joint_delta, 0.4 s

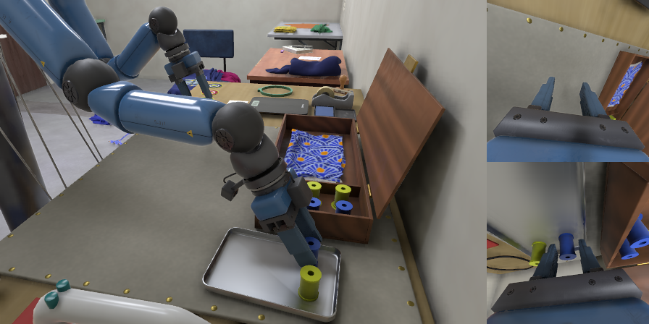R joints 40 46 48 6 -62 -12, 642 -669 36, 46 -27 -85, 50 87 -1, 41. L joints -40 23 106 -7 -107 -75, 499 -105 113, 36 -14 -92, 86 -34 39, 50. Torso joints 635. Base. Camera 477 -1044 411, 14 87 -48, 99 -16 -1

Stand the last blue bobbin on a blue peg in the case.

R501502498502499499484 B500500500
